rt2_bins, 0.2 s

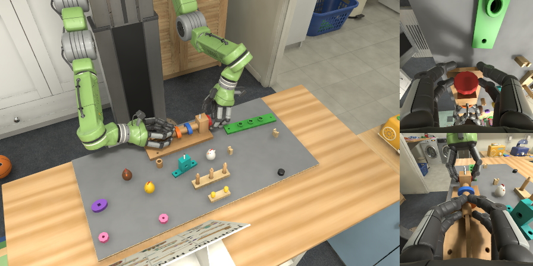R 451 -25 71, 2 93 -36, 100 -2 0, 0, tips 18 -4 146, 18 9 146, -18 18 146, -18 -16 146. L 451 143 52, 5 -32 -95, 100 -3 7, 36, tips 18 26 147, 18 -26 146, -18 -30 147, -18 30 147. Base. Camera 1131 -249 869, -59 30 -75, 43 90 2

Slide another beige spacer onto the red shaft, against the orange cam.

0 128 128 128 128 128 128 221 128 114 129 128 140 129 128 134 129 128 120 129 128 128 128 128 128 128 182 128 128 128 128 128 128 128 128 128 128 128 128 128 128 128
